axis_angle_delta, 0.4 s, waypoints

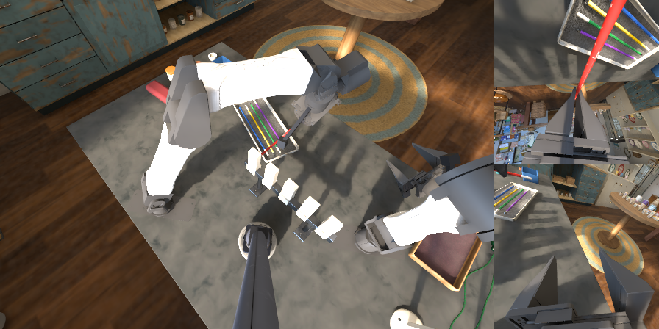R 280 -360 122, 84 42 -35, 55 -69 48, 75. L 343 -77 137, 54 -13 -83, 57 78 25, 5. Camera -96 11 627, 47 8 -88, 17 -99 0

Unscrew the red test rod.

right position: 0.0 0.0 0.0
left position: 0.0 -0.1 0.0; rotation: 0.85 -0.52 -0.01 28.9; gripper: 0.0
